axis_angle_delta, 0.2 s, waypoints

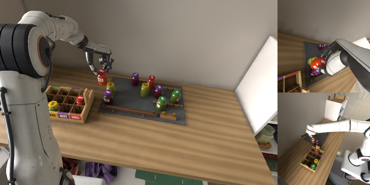R 694 31 211, -10 -13 -99, 76 -65 1, 34, tips 21 37 176, 34 92 178, 8 94 177, -14 60 80, -31 59 72. Base. Camera -43 -206 743, 74 2 -67, 9 -99 7

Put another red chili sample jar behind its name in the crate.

position: -4.4 8.1 -1.2; rotation: 0.06 0.33 -0.94 2.9; gripper: 2.1; thumb: 0.2 2.6 -0.8; index: -0.2 -1.4 -0.4; middle: 0.0 -1.2 -0.5; ring: 0.0 0.0 0.0; little: 0.1 -0.1 0.1
base: 0.0 0.0 0.0
